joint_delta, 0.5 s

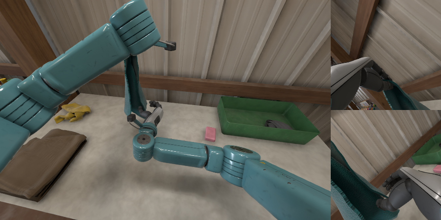R joints 56 3 -78 88 147 89 -12, 592 40 209, 87 46 -18, 47 -88 0, 38, tips 15 20 124, 21 73 125, 4 73 125. L joints 93 10 -63 95 7 -109 64, 612 74 444, 57 23 -79, -76 -22 -62, 0, tips 14 -38 126, 21 -50 125, 5 -50 126. Torso joints 316. Base. Head -5 42. Camera 148 -7 579, 74 -6 -67, -9 -100 0

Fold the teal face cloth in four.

R501499501496501497501490t501505500i500495500m500496500 Lt502483494i499510496m500505497 B500500500
